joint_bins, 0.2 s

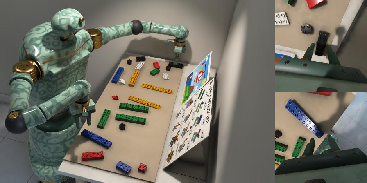R joints 100 50 -74 127 -133 126 58, 442 -194 82, 1 0 -100, -43 -90 0, 43. L joints 108 77 -90 57 126 -111 39, 486 664 54, 0 0 -100, -39 92 0, 43. Torso joints 169. Base. Camera 1185 -954 1084, -41 68 -60, 82 56 7

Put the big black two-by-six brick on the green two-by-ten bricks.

128 128 128 128 128 128 128 101 119 128 127 128 125 141 122 101 128 128 128 128
